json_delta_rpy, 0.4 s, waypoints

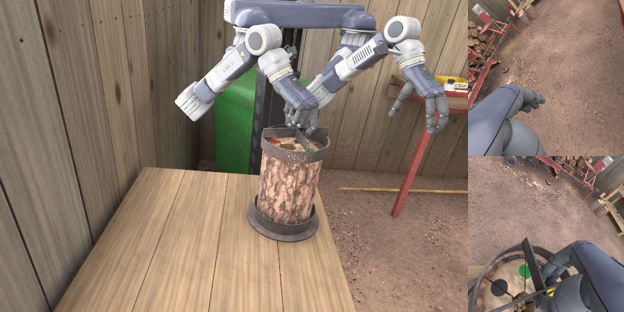R 495 -225 277, 1 1 -100, 81 58 1, 13, tips 15 32 124, 23 58 125, 6 61 125, -10 43 55, -22 42 51. L 542 77 302, 0 0 -100, -99 -17 0, 96, tips 15 12 123, 21 -106 124, 4 -106 125, -13 -107 122, -28 -104 102. Base. Camera 1109 -599 586, -83 28 -48, 29 95 5

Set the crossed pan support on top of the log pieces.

{"right": {"position": {"x": -0.4, "y": 0.5, "z": -21.5}, "rotation": {"roll": 0.0, "pitch": 0.0, "yaw": -0.1}, "grip": 0.00, "thumb": {"thumb_x": 1.0, "thumb_y": 30.0, "thumb_z": -13.0}, "index": {"index_x": -2.2, "index_y": -14.4, "index_z": -5.9}, "middle": {"middle_x": -0.9, "middle_y": -14.1, "middle_z": -7.1}, "ring": {"ring_x": -0.1, "ring_y": -0.6, "ring_z": 0.2}, "little": {"little_x": 0.5, "little_y": -0.4, "little_z": 0.4}}, "left": {"position": {"x": -0.3, "y": 0.2, "z": 0.1}}, "base": {"forward": -0.1, "left": 0.1, "turn_left": 0.0}}
